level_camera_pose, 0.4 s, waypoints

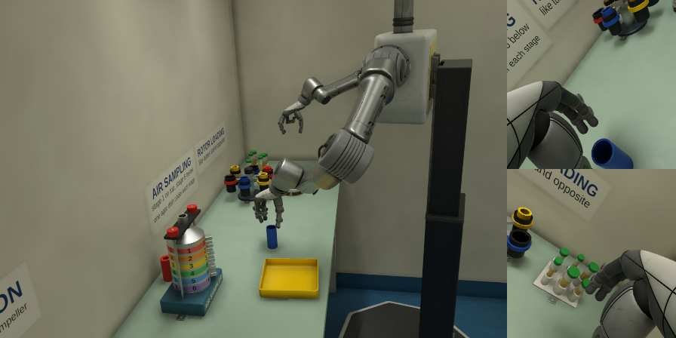R 147 537 2025, 1 100 -1, -95 1 30, 64, tips 12 11 134, 26 91 136, 7 91 136, -11 43 71. L 9 666 1332, 0 100 0, 69 0 -72, 57, tips 13 -14 134, 26 -87 135, 6 -88 135, -11 -44 71. Base. Camera 1589, -3 33 94, 100 8 0
R537634756501600499405501530064t500500500i500500500m500500500r500500500 L502667583500600500569500428057t500500500i500500500m500500500r500500500 B500500500

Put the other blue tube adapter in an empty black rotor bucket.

Rr500500499 L502671583500600500569500428042t501491500i500509500m500508500
